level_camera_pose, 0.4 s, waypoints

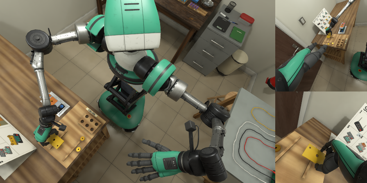R -358 891 70, 7 100 -6, -57 -1 -82, 29, tips 15 17 124, 15 78 125, 7 43 68, -10 40 60, -21 40 55. L 154 575 -1, 4 98 19, 97 -8 23, 49, tips 69 -87 87, 34 -146 93, 6 -157 98, -23 -147 95, -49 -123 82. Base. Camera 1798, 13 91 39, 99 -14 0
R411723268507600494443499418029t500500500i500500500m500500500r500500500l500500500 L538644250504598519597492523049t500500500i500500500m500500500r500500500l500500500 B500500500

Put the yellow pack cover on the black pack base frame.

R408704280505600496443499418014t501519497i502481497m500500497r500501497l500500498 Lt500499500m499500500r500499498l501499501
